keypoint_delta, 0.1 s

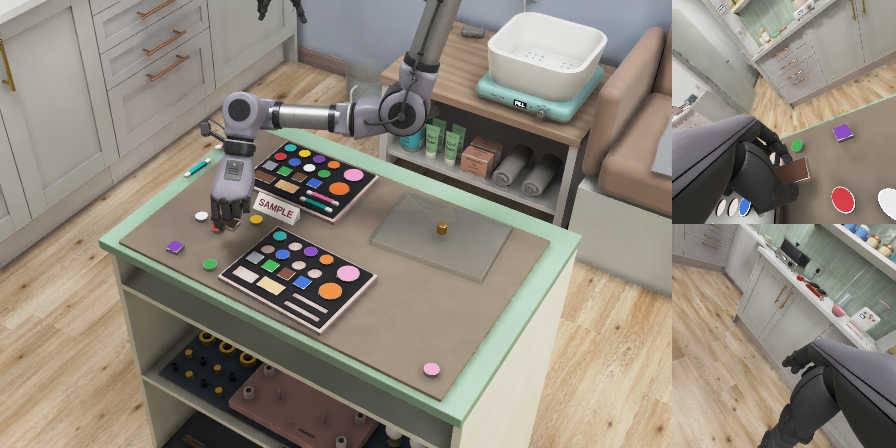R -140 1119 2164, 0 100 0, -97 0 23, 96, tips 15 -12 123, 26 105 124, 5 106 125, -16 106 122, -40 102 103. L -214 1143 1343, 0 100 0, 22 0 98, 12, tips 14 -27 124, 22 -65 126, 5 -44 64, -12 -42 57, -28 -39 52. Base. Camera 1222, 0 65 76, 100 0 0

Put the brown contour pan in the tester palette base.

R500500500500500500500500500 L521501449499500487501500513t501492499i499507498m500500500r500501501l500501501 B500500500
